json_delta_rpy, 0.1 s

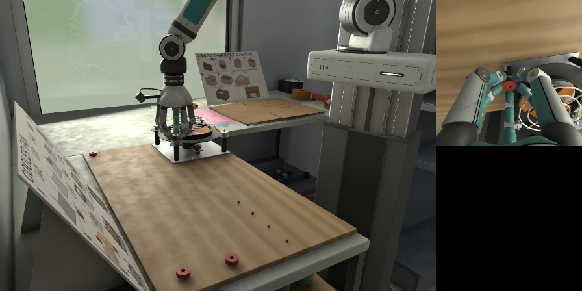R 462 -357 926, 0 0 -100, -98 -20 0, 28, tips 0 -22 146, 21 -7 146, 13 18 146, -13 18 147, -21 -7 146. Base. Camera 1072 445 1243, -66 -67 -33, -71 70 1

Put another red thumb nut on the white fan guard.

{"arm": {"position": {"x": 2.1, "y": 4.5, "z": 7.6}, "rotation": {"roll": 0.0, "pitch": 0.1, "yaw": 1.0}, "grip": 0.21, "thumb": {"thumb_x": 0.0, "thumb_y": -3.9, "thumb_z": 0.0}, "index": {"index_x": 2.7, "index_y": -1.2, "index_z": 0.0}, "middle": {"middle_x": 2.2, "middle_y": 2.9, "middle_z": 0.0}, "ring": {"ring_x": -2.1, "ring_y": 2.1, "ring_z": 0.4}, "little": {"little_x": -2.9, "little_y": -0.8, "little_z": 0.0}}}
